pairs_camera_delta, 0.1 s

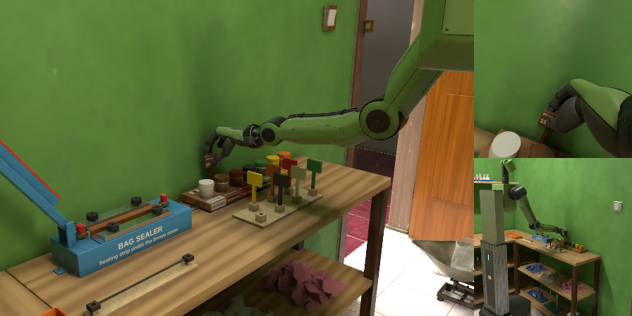R -73 0 1328, -53 73 44, -58 -69 44, 5, tips 15 38 124, 24 59 125, 7 57 126, -10 43 56. Base. Camera 1320, 1 -95 -30

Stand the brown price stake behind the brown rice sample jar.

position x=-1 y=+3 z=+4 rotation rx=+0.1 ry=-0.1 rz=+2.1 grip=-5 thumb thumb_x=+0 thumb_y=+9 thumb_z=-3 index index_x=-1 index_y=-6 index_z=-2 middle middle_x=+0 middle_y=-6 middle_z=-3 ring ring_x=+0 ring_y=+0 ring_z=+0 | base forward=+0 left=+0 turn_left=+0.0
